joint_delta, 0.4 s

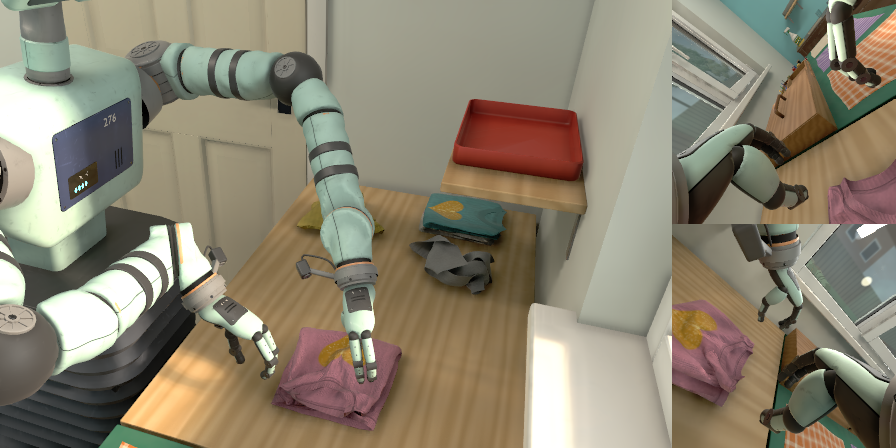R joints 75 55 -84 133 66 -117 152, 437 -147 117, 14 -1 -99, 96 -25 13, 40, tips 13 13 104, 18 65 105, 3 66 105. L joints 109 20 -121 69 3 3 108, 589 -102 118, 19 -16 -97, -40 89 -22, 40, tips 13 -13 104, 18 -65 105, 3 -65 105. Torso joints 228. Base. Camera 719 -689 723, -24 82 -52, 95 30 2

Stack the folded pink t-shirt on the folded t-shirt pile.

R492404515407598389685501t500500500i500500500m500500500 L499469461455493554495501t500500500i500501500m500500500 B500500500
